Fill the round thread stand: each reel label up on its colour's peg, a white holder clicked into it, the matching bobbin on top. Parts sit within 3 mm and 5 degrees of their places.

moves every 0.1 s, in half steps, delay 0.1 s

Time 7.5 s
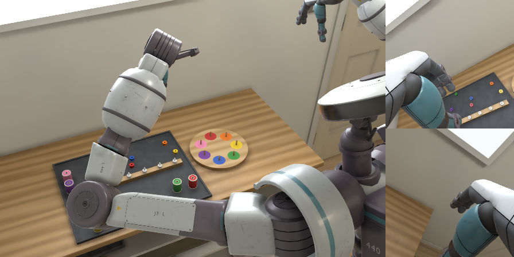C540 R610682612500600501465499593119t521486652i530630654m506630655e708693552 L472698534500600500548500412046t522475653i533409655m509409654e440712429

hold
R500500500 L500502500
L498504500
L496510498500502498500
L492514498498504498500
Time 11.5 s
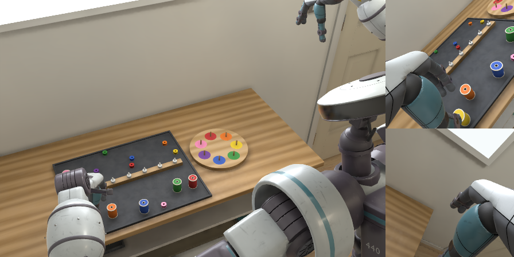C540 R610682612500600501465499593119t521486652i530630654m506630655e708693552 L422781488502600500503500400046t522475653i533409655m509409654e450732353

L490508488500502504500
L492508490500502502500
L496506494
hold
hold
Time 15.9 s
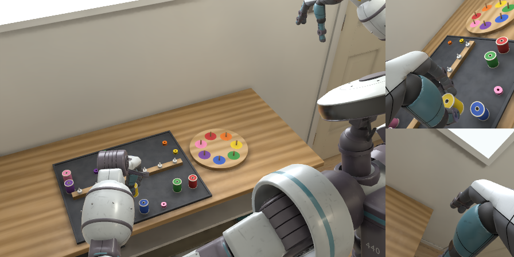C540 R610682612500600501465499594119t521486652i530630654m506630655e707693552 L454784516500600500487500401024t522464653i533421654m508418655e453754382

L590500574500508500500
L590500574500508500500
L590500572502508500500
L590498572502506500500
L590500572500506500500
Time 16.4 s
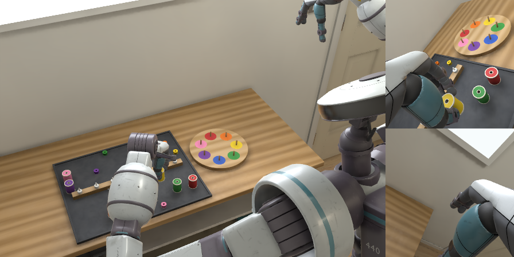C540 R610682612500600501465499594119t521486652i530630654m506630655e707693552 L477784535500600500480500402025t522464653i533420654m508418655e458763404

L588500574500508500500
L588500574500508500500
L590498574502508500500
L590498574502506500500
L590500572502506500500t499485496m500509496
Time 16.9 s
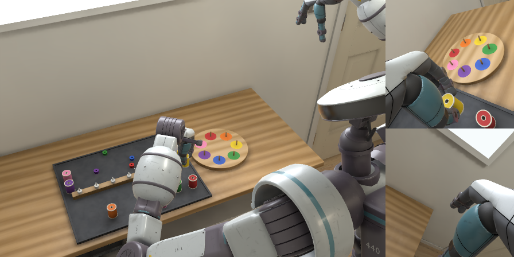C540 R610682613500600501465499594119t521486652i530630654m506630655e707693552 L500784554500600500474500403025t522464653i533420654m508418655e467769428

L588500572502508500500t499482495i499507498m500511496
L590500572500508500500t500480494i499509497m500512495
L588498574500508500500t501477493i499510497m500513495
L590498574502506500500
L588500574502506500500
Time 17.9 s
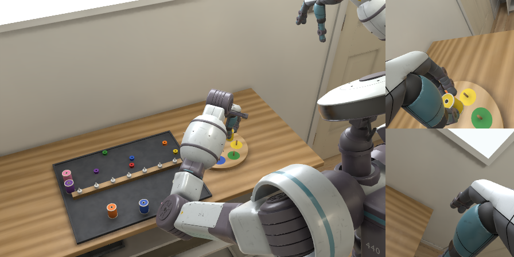C540 R610682612500600501465499594119t521486652i530630654m506630655e707693552 L545784591500600500462500408024t522464653i534421654m509418654e495767469

L530526524502506500500
L510520510
Lt500484496i499505499m499510496
Lt500485496
hold
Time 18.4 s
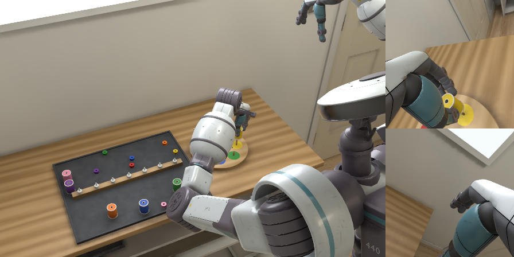C540 R610682612500600501465499593119t521486652i530630654m506630655e707693552 L551788595499600501459500409024t521464653i534421654m509418654e498767472

L498502500m500509496
L496512500
L494520500
L496518500
L498510500
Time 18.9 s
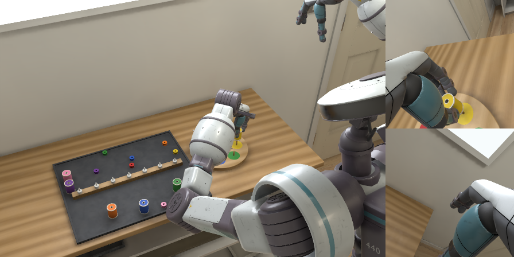C540 R610682612500600501465499593119t521486652i530630654m506630655e708693552 L550790595499600501459500409024t521464653i534421654m509418654e498768471

L500508500
L500514500
L500518500
L500524500
L500526500
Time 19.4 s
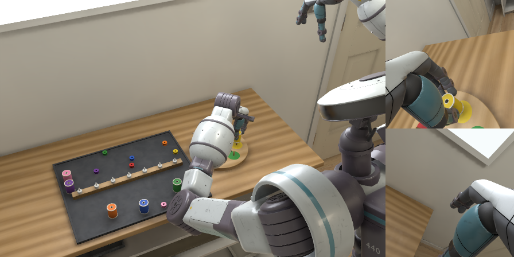C540 R610682612500600501465499593119t521486652i530630654m506630655e708693552 L550794595500600501459500409024t521464653i534421654m509418654e499770470

L500526500
L500520500
L500514500
hold
hold
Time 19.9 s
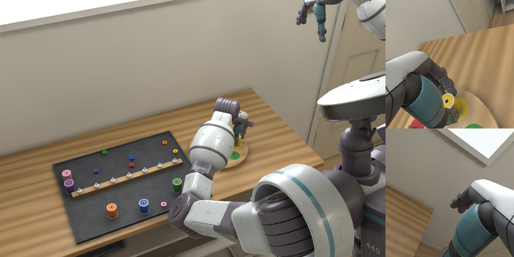C540 R610682612500600501465499593119t521486652i530630654m506630655e707693552 L550799595500600501459501409024t521464653i534421654m509418654e500771469

hold
Lt501488497i499504499m500508498
Lt500496499i500501499m500503499
Lt500501500i500499500m500499500
hold
Li500499500m500499500
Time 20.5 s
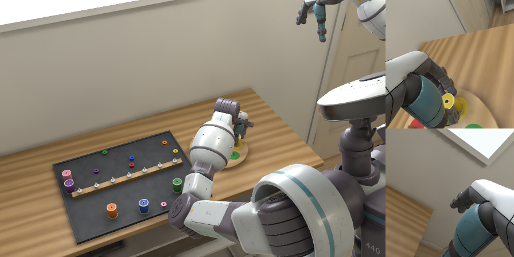C540 R610682612500600501465499593119t521486652i530630654m506630655e708693552 L550799595500600501459501409029t521466653i534419654m509416654e500771469

Lt500501500i500499500m500499500
Lt500503500i500497500m500497500
Lt500504500i500496500m500496500
Li500496500m500497500
Li500497500m500499500
L500496500m500501500
L500478500
L496458496
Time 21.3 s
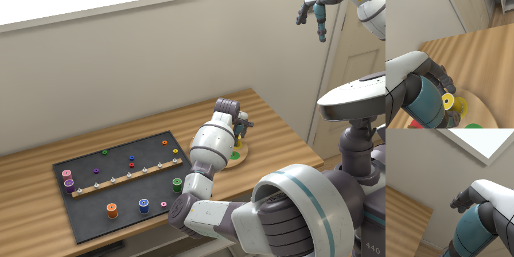C540 R610682612500600501465499593119t521486652i530630654m506630655e708693552 L550799595500600501459500409036t521470653i534414654m509413654e500771469

L476442482500498500500
L450444462t500503500i500497500m500498500
L426462444498496500500t500505500i500495500m500495500
L412486434e434500436
L408500428498496500500
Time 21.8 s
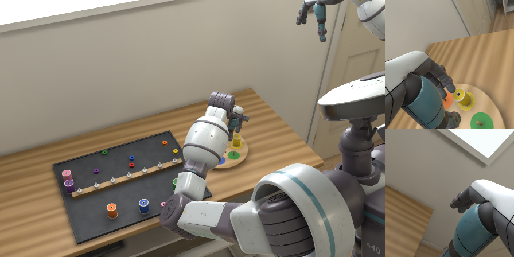C540 R610682612499600501465499593119t521486652i530630654m506630655e708693552 L539787587499600501461500408043t521474653i534410654m509410654e488769461

L406502428
L408502428
L406502430498498500500
L406504428498496500500
L406504428
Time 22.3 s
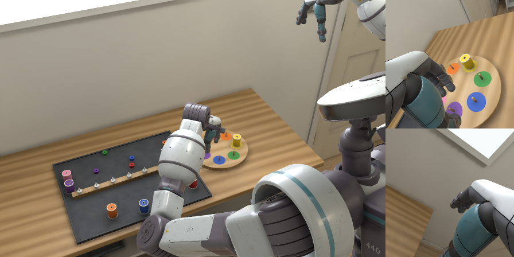C540 R610682612499600501465499593119t521486652i530630654m506630655e708693552 L515787569499600501463500407046t521475653i534409654m509409654e474770440

L408502428500498498500
L408500430500498498500
L408502430498496500500
L408504430
L408502430498498500500
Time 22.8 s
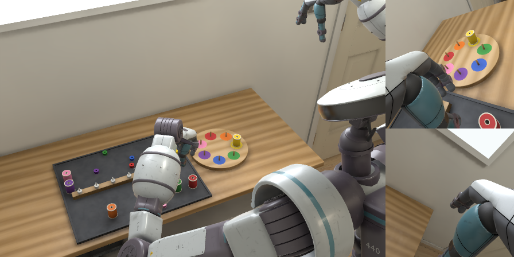C540 R610682612500600501465499593119t521486652i530630654m506630655e708693552 L492788551499600501466501406046t521475653i534409654m509409654e462766418

L408502428498496500500
L406502428
L408504428500498500500
L408502430500498500500
L408502430498496500500
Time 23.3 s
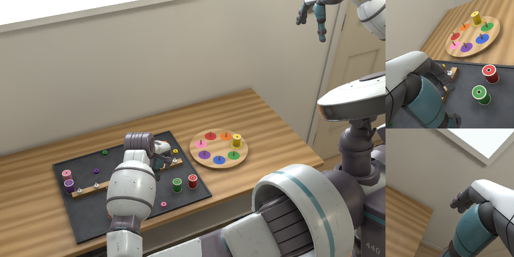C540 R610682612499600501465499593119t521486652i530630654m506630655e708693552 L468788533499600501468501405046t521475653i534409654m509409654e455759397

L406502430498496500500
L408504428
L408502428500498500500
L408502430500496500500
L414508434
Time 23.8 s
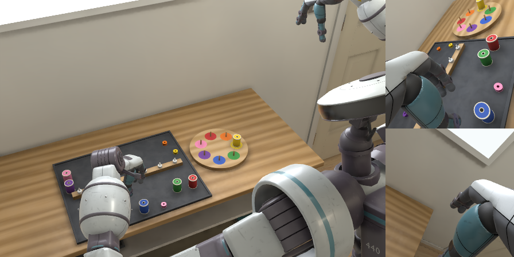C540 R610682612499600501465499593119t521486652i530630654m506630655e708693552 L444789515499600501470500405046t521475653i534409654m509409654e451749379

L424514440498496500500
L446524458
L468528478
L488522492500498500500
hold
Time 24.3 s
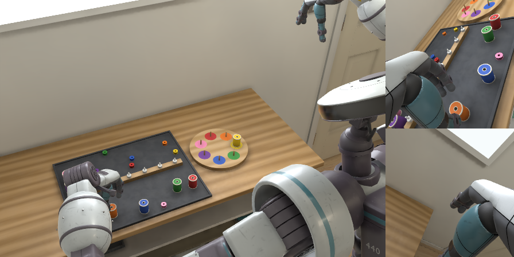C540 R610682612500600501465499594119t521486652i530630654m506630655e708693552 L430794504500600500472500404046t521475653i534409654m509409654e450746372

hold
hold
L502512498
L502524498
L500534498
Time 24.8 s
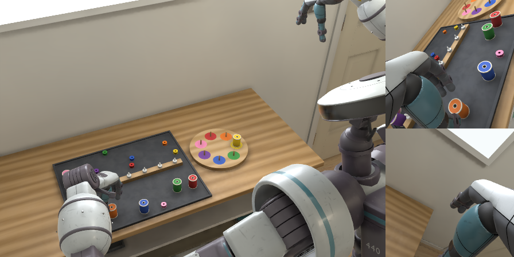C540 R610682612500600501465499593119t521486652i530630654m506630655e708693552 L430796503500600500473500404046t521475653i534409654m509409654e451747371

L498532500t500498500i500501500m500501500
L500526500t500494500i500504500m500505500
L502518500t500491500i500508500m500508500
L502510500t500490500i500510500m500510500
L500504500t500497500i500501500m500502500
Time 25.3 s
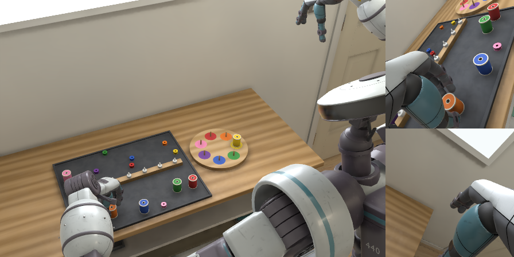C540 R610682612500600501465499593119t521486652i530630654m506630655e707693552 L430802503500600500473500404033t521468653i534415654m509415654e452749371

Lt502484496i499506498m500507497
Lt503469489i498513496m499514494
Lt504460483i497519494m499520491
Lt503465486i498517495m499519492
Lt503471490i498516496m500518494
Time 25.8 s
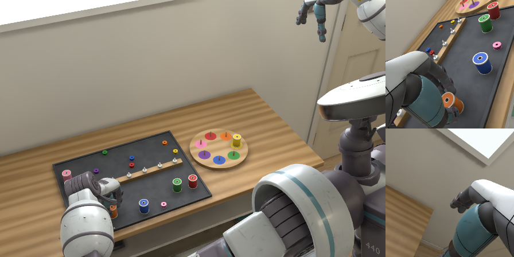C540 R610682612500600501465499593119t521486652i530630654m506630655e707693552 L429802503500600500473500404023t522461652i533418654m508417654e452749371

Lt502475491i498514496m500516494
Lt502476492i498512497m500515495
Lt502478493i498511497m499514495
Lt502480493i498510497m500513495
Lt501481494i498509497m500512495
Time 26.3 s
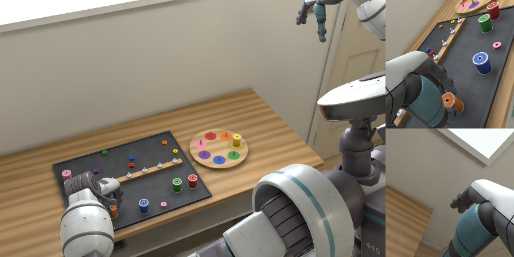C540 R610682612500600501465499593119t521486652i530630654m506630655e707693552 L430802503500600500473500404024t522463652i534419654m508418654e452749371

Lt501482495m500511496
L500496500t501480494m499512496
L500476500500502500500t502478494
L502452502500504500500
L514428514500506500500
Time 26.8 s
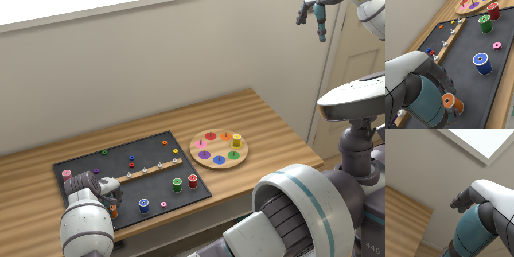C540 R610682612500600501465499593119t521486652i530630654m506630655e707693552 L430799503500600500472500404024t521463653i533419654m508418654e451747371

L530418530500506500500
L554434552
L572460570498504500500t501480494i499509498
L586486582498506498500t501479493i499510498
L586494586500506500500t501481494i499509498m500511496
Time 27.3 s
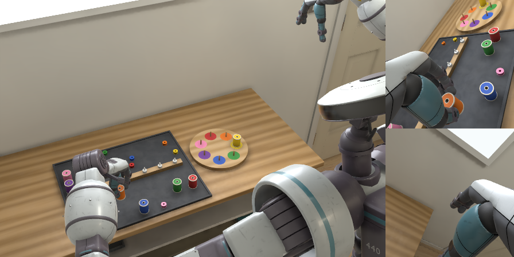C540 R610682612500600501465499594119t521486652i530630654m506630655e707693552 L442784515499600500468500405024t521463653i533419654m508418654e450749384

L588500586502506500500
L586498586502506500500t501482495i499508498
L586498584t501483495m500510496
L586498584500504500500i499507498
L588500584500506500500t501484495
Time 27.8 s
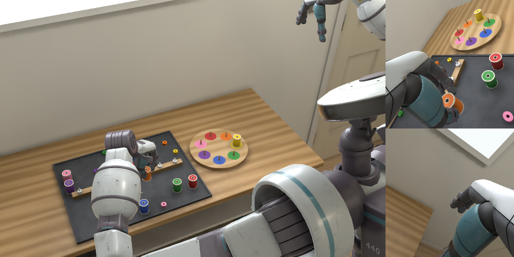C540 R610682612500600501465499594119t521486652i530630654m506630655e707693552 L464784536500600500464500407024t521463653i534419654m508418654e455758407

L588500586502506500500
L588500584502506500500
L586498584t501481494i498508498
L586498584500504500500
L588498584500506500500t501478493i498510497m500512495
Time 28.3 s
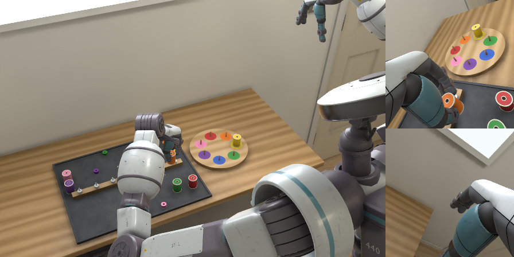C540 R610682612500600501465499594119t521486652i530630654m506630655e707693552 L486784558500600500459500409024t521463652i534419654m508418654e463763431

L586500584502506500500t502475492i499512497m500514495
L586498584502506500500t503472490i498513496m500515494
L586498584i498513496
L588498584502504500500i498512496
L588500584502506500500t502473491
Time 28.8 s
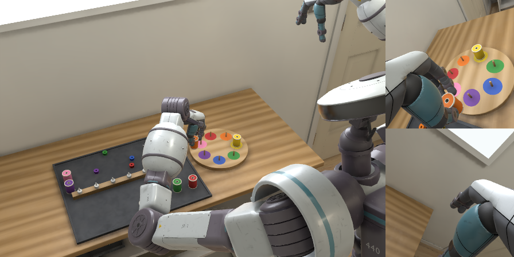C540 R610682612500600501465499594119t521486652i530630654m506630655e707693552 L509783579500600499455499411024t521463652i534420654m508418654e476763454

L588500584502506500500
L586498584502504500500t502475491i498511496
L584502582502504500500t503476492m500514495
L580510578502506502500i498510497
L570520570502506502500
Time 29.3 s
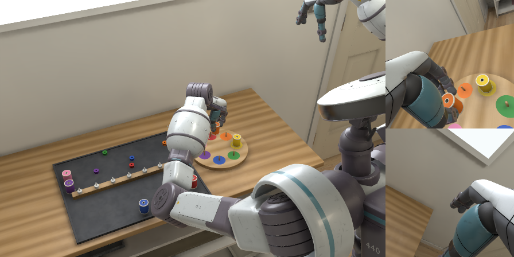C540 R610682612500600501465499594119t521486652i530630654m506630655e707693552 L531783601500600499451500413024t521463652i534420654m508418654e492758476

L548532546502504500500t503475492i498511497
L522538522502504500500
L504530504
Lt502481494i499508498m500511496
Lt501484495i499507498m500510496
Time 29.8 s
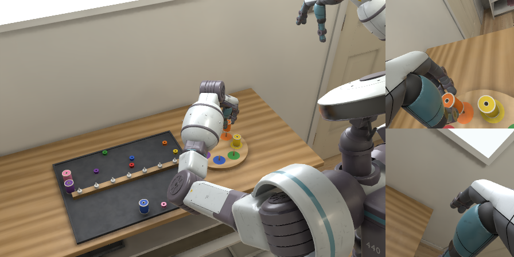C540 R610682613500600501465499593119t521486652i530630654m506630655e707693552 L540790609499600500448500415024t521463652i534419654m509418654e499758481

L498500500
hold
L500504500t502481495i498508498m500511496
L500506500500500498500t502480494i498509498m500512496
L500510500t502479494e496500498
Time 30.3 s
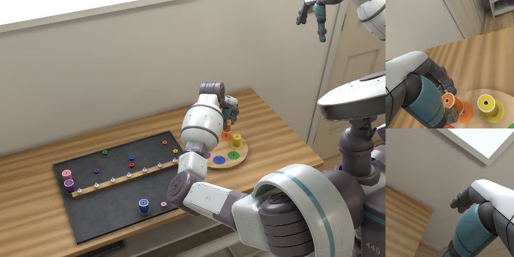C540 R610682613500600501465499594119t521486652i530630654m506630655e708693552 L540791609499600500448500415024t521463652i533419654m509418654e499759480

L498514500
L498520500
L502524500t502481494i499508497m500511495
L502524500
L500526500t502482495m500511496
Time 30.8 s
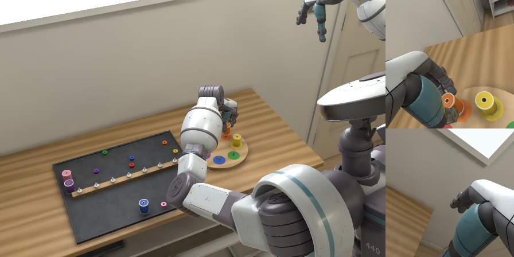C540 R610682612500600501465499593119t521486652i530630654m506630655e707693552 L540795609500600500448500415024t521463652i534419654m509418654e499760480

L500522500t502481494m499511496
L500516498t502478493i498509498m499512496
hold
L500502500i498510497
hold
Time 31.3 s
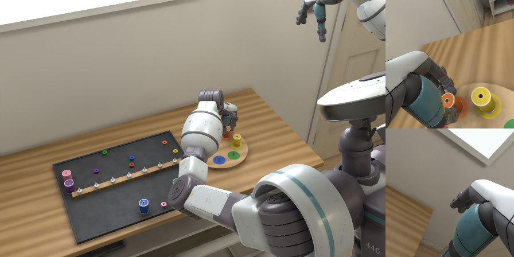C540 R610682612500600501465499593119t521486652i530630654m506630655e707693552 L540799609500600500448500415024t521463652i533419654m508418654e500761479

hold
Lt501489497i499505499m500506498
Lt500499500i500499500m500500501
Lt500501500m500499500
Li500499500
Li500499500m500499499
Lt500500499i500499500m500499500
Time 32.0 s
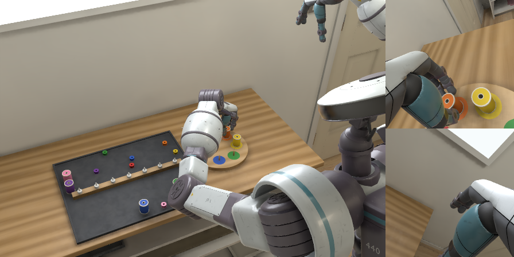C540 R610682612500600501465499593119t521486652i530630654m506630655e707693552 L540799609500600500448500415028t521466653i534418654m508416654e500761479

Lt500502500i500497500m500497500
Lt500503500i500497500m500497500
Li500498500m500498500
Lt500503500m501500500
L500488500m500501500
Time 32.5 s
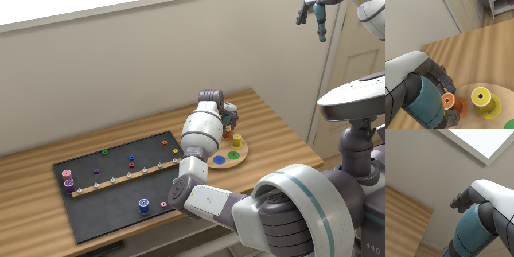C540 R610682612500600501465499593119t521486652i530630654m506630655e707693552 L540799609500600500448500415034t521468652i534414654m509413654e500761479

L500468500500498500500
L490450488500494500500t501501501i500499501
L474442462500494500500t501501501
L456454436500494500500t500505500i500495500m500495500
L442474416500494500500t500505500
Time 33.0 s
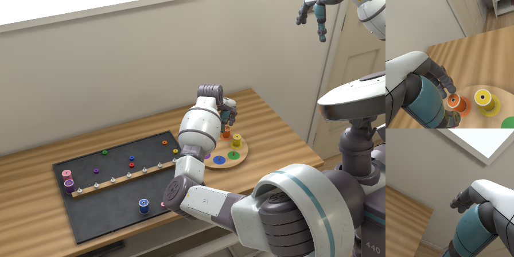C540 R610682613499600501465499593119t521486652i530630654m506630655e708693552 L535788602500600501451501413038t521471653i534413655m509413654e493761474

L436494406498494500500
L432502404498494500500
L434504404498494500500
L434506404498494500500
L434504404498494500500
